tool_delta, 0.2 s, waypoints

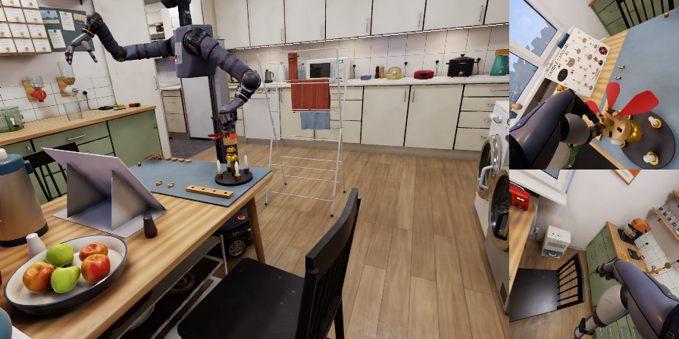R -884 -43 1625, 0 100 0, -85 0 -52, 96, tips 15 -12 123, 21 106 124, 4 106 125, -13 107 122, -28 104 102. L -125 282 1227, 0 99 -11, 93 4 37, 0, tips 15 -39 125, 16 -56 125, 7 -45 63, -10 -43 56, -22 -42 51. Base. Camera 1270, -3 35 93, 100 7 0

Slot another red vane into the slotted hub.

R500500500 L500500502500500500501t501492498i501508498m500500500r500500500l500500500 B500500500
